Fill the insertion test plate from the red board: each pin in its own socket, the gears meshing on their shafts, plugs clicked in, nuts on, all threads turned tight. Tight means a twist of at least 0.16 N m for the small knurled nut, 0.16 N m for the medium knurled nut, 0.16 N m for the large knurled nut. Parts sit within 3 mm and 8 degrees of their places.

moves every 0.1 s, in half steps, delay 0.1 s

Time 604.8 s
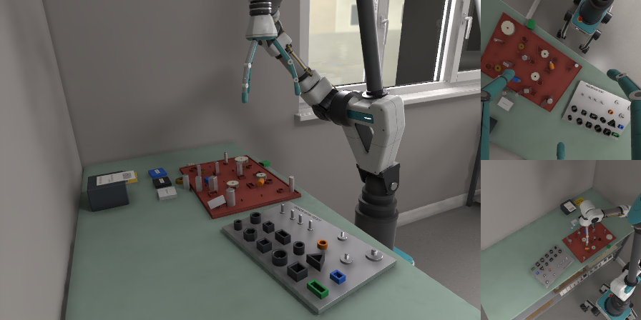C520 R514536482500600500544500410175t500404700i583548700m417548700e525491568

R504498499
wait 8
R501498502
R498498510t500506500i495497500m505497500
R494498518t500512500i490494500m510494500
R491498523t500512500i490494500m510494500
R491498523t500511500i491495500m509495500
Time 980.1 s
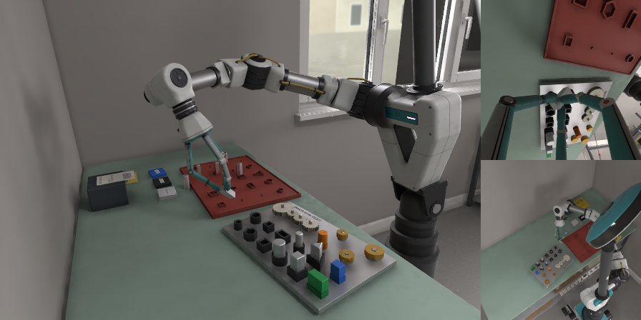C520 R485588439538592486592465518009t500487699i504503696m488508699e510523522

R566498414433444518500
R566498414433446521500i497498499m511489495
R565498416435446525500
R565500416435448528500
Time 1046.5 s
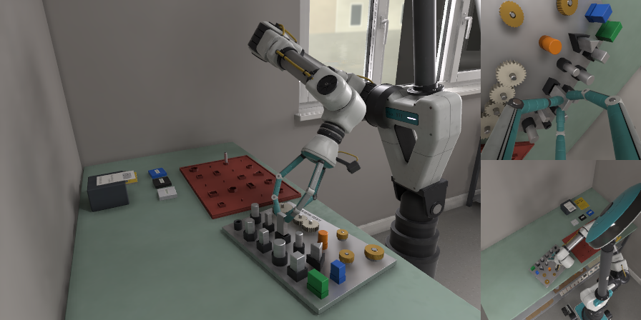C520 R520597414447578467435438457012t500499698i515508699m483509699e521502509

R504514498
R503514500i484497495
R501516499
R501512499
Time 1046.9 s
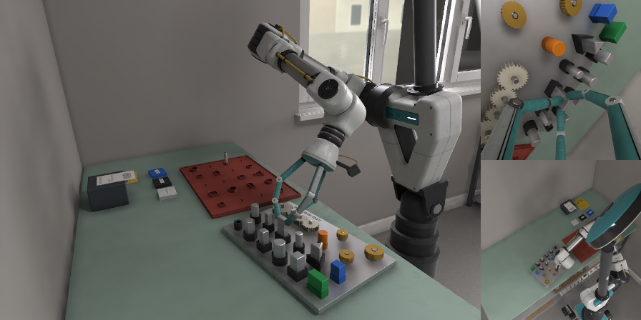C520 R521599414447578467435438457012t500499698i515509699m484509699e521503508

R503512500
R501514499
R503514500
R503510500
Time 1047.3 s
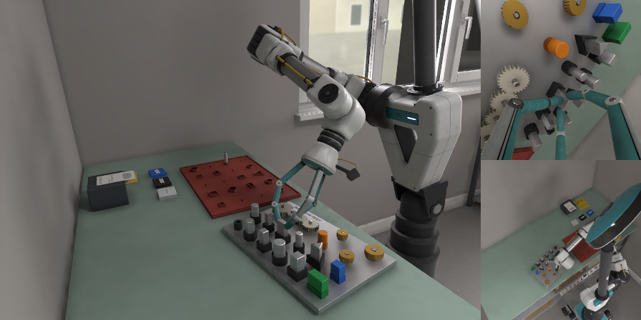C520 R521601414447578466435438457012t500499698i515509699m484509699e520504507

R503506500
R501504499
Rm516496494
R501498499
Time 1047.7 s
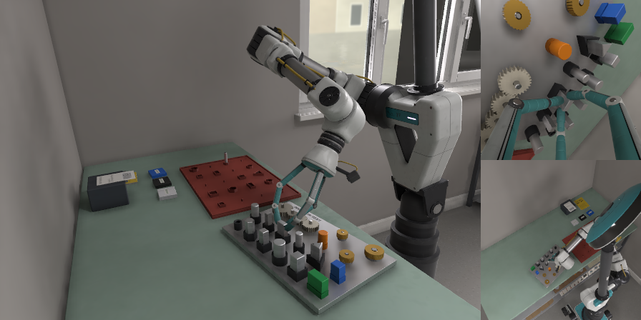C520 R521602414447578466435437457012t500500698i515509699m484510699e520504507

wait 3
Rm516496495
hold
Ri485496495m515496495
Ri493498498m507498498
Ri500500501m500501500
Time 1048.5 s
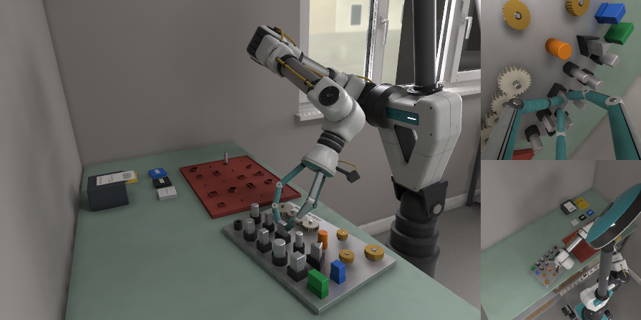C520 R521602414447578466435437457012t500500698i515509699m484509699e520504507

Rt500499500i501501500m499501500
Rt500498500i501501500m499501500
Rt500497500i501501499m499501500
Rt500496500i502502500m498501500
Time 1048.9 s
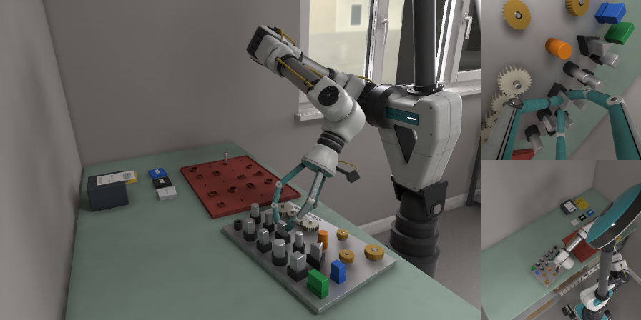C520 R521602414447578466435438457017t500498698i518510699m482511699e520504507

Rt500485501i507504500m492504500
Rt500479501i509505500m490505500
Ri506503500m494504500
Ri501500500m499501501
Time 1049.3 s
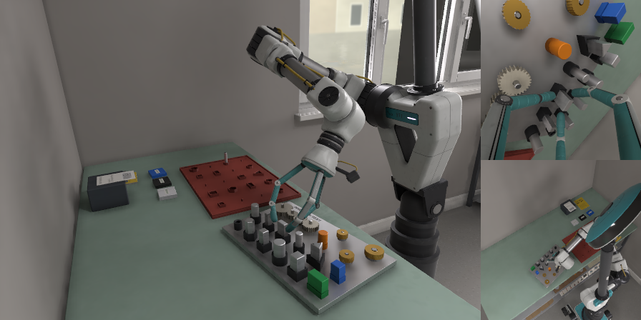C520 R521602414447578466435438457042t500479699i525515699m473515699e520504507

Ri498498500m502499500
Rt500499501i497498500m503498500
Ri497498500m504498500
Ri498499500
R501486499m502499500
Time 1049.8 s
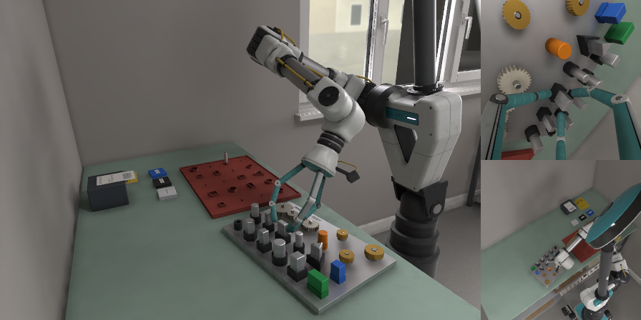C520 R521602414447578466435438457041t500474700i523513699m476514699e520504507

R501464499
R501436499
R503412500t500501500
R494406524498506493500t500506500i496498500m504497500
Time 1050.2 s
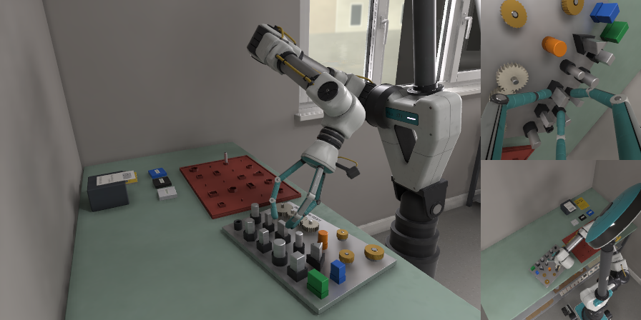C520 R520598414447578466435437457039t500474700i522513699m477513699e521503508

R480414565495516485500
R464436607492528476500t500505500i496498500m504498500e495504653
R454462636490536469500i499499500e494524675
R452480650490542467500t500506498i493496498m507496498e499542681
